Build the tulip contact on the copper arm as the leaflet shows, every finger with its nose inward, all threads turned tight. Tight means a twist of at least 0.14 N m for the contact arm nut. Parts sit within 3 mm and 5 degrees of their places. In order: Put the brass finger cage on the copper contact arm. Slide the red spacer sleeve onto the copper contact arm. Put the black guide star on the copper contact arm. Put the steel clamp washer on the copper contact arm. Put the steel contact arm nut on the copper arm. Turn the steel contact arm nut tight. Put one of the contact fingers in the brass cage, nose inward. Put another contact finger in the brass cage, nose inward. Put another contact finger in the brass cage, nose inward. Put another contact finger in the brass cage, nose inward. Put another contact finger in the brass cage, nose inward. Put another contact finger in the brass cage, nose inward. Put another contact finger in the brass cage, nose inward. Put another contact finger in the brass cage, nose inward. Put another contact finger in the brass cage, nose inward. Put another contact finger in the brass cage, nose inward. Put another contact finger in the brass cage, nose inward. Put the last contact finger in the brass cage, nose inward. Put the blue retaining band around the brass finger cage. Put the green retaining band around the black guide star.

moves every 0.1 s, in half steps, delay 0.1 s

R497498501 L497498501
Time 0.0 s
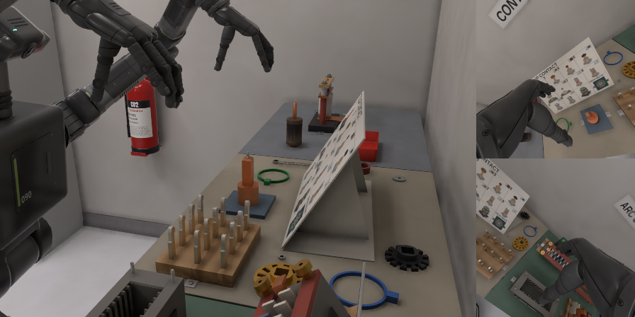C521 R463534408500600500599500484096t515488623i521606624m504606625r487607622l472604602e389530370 L501543518500600500401500516096t515512623i521394624m504394625r487393622l472396602e441539575

hold
R497498505503500499500
R498500511510502499500
R500504519517502499500
R500506526524502499500e495506492
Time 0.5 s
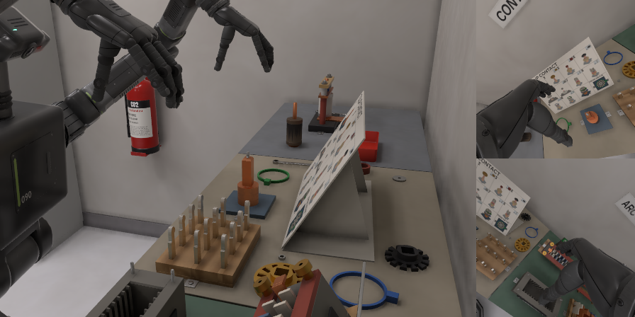C521 R463535410500600505598501483096t515488623i521606624m504606625r487607622l472604602e389530369 L501543518500600500401500516096t515512623i521394624m504394625r487393622l472396602e441539575

R498508532531504501500e494506491
R495506540537506502500e495510490
R494504546543508504500e496514488
R490500551551510507500e495516485
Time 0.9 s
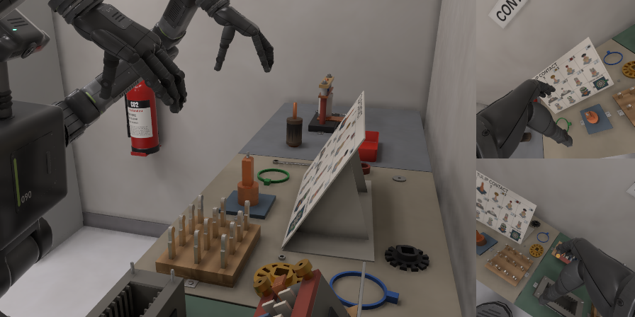C521 R463536418500596528598506480096t515488623i521606624m504606625r487607622l472604602e388532367 L501543518500600500401500516096t515512623i521394624m504394625r487393622l472396602e441539575

R487496556557512511500e494518484
R484490557564514516500e492520483
R483484558571516523500e492522480
R480474556576518530500e492522480
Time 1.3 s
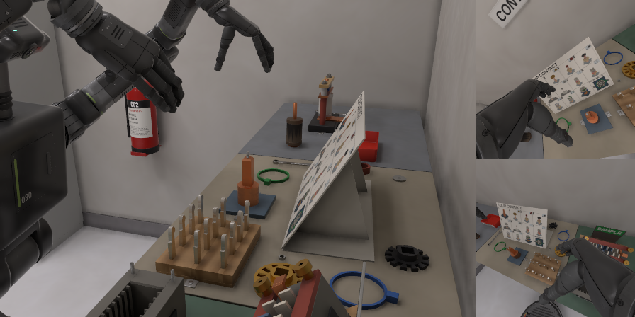C521 R461535432497575566594524477096t515488623i521606624m504606625r487607622l472604602e387536364 L501543518500600500401500516096t515512623i521394624m504394625r487393622l472396602e441539575

R477466554581520536500e490526479
R478460545584520543500e488530478
R480450535586520551500e487528480
R483444522591520562500e485530478
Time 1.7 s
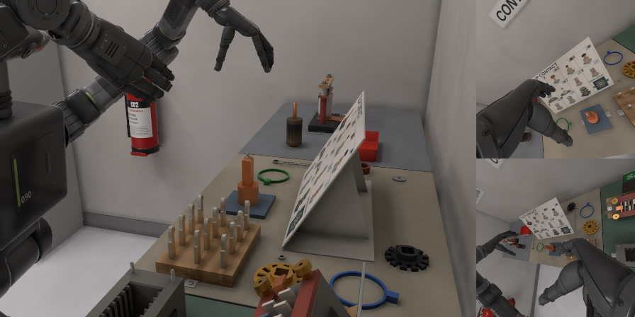C521 R457526444495523597580559490096t515488623i521606624m504606625r487607622l472604602e384541360 L501543518500600500401500516096t515512623i521394624m504394625r487393622l472396602e441539575

R488440511594518571500e485532478
R494438498596516580500e484530480
R504434486599514586500e487526484
R519434479603510591500e492522487
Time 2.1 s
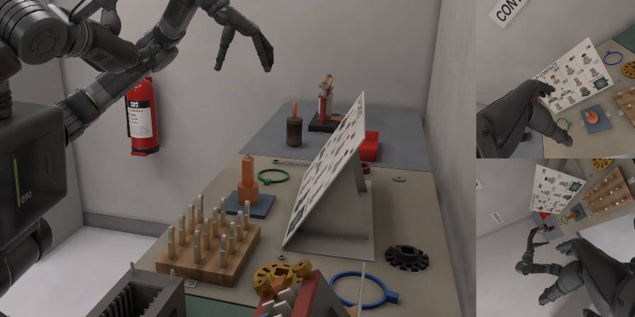C521 R456510445515456589541584535096t515488623i521606624m504606625r487607622l472604602e381547356 L501542518500600500401500516096t515512623i521394624m504394625r487393622l472396602e441539575

R538438475605506592500e502514494
R557446475600506589500
R570460477593508585500
R578482479585510582500
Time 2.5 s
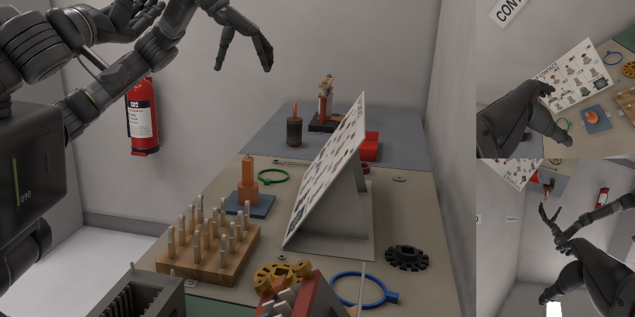C521 R467497437560431540498548588096t515488623i521606624m504606625r487607622l472604602e381550354 L501543518500600500401500516096t515512623i521394624m504394625r487393622l472396602e441539575

R581506482582512582500
R578532484576512581500
R571554487571514582500e531492515
R561576490565516583500e531490518
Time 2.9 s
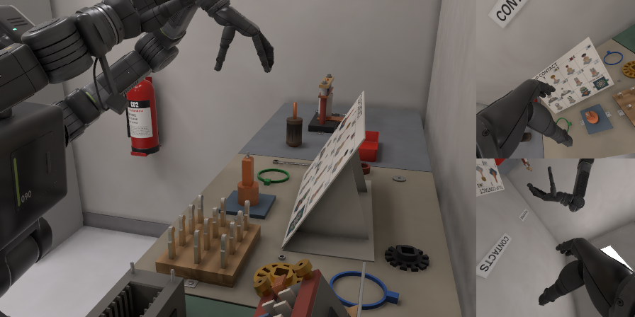C521 R486502431594467500496486599096t515488623i521606624m504606625r487607622l472604602e387547357 L501543518500600500401500516096t515512623i521394624m504394625r487393622l472396602e441539575

R549596498560518584500e528488519
R531604504555520581500e527490518
R514612507548522579500e527492518
R500612507542522578500e523494515
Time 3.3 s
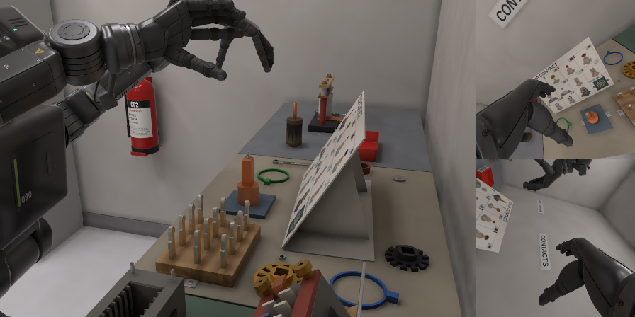C521 R496525430594530485528452583096t515488623i521606624m504606625r487607622l472604602e393545361 L501543518500600500401500516096t515512623i521394624m504394625r487393622l472396602e441539575

R487612506538524577500e523498513
R472606506532524571500e520500510
R462600504530524567500e518508505
R456592502526522562500e516514501
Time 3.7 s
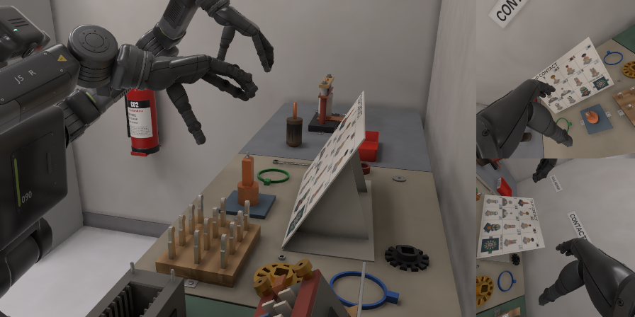C521 R491551431562578487567457561096t515488623i521606624m504606625r487607622l472604602e398545363 L501543518500600500401500516096t515512623i521394624m504394625r487393622l472396602e441539575

R452580500522520557500e513512502
R451568499518518553500e513514502
R454554501514516545500
R457544500510514540500
